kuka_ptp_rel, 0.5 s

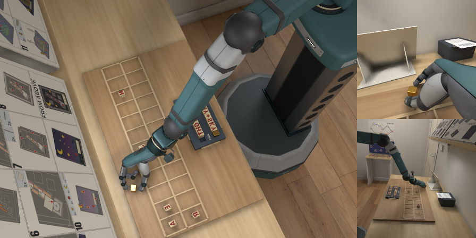R joints -16 83 69 -29 61, 757 234 36, 35 65 -68, 88 -48 0, 19, tips 15 23 125, 15 70 126, 7 44 74. Torso joints 778. Base. Camera 753 526 1206, -17 -35 -92, -92 38 2

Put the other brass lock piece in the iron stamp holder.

PTP_REL {A1 -0.44, A2 -4.35, A3 -5.64, A4 22.95, A5 -23.39}
GRIP(19.7)
